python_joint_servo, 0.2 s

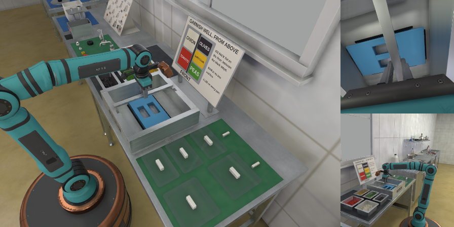R joints -23 -12 111 0 81 6, 494 184 114, 0 0 -100, -29 96 0, 22. Base. Camera 430 -716 887, 15 68 -72, 98 -22 0
arm.servo_j([-0.400, -0.211, 1.935, 0.000, 1.414, 0.104])
arm.gripper.move(0.022)
base.move(0.000, 0.000, 0.000)

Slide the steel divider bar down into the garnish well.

arm.servo_j([-0.366, -0.213, 1.924, 0.000, 1.428, 0.074])
arm.gripper.move(0.000)
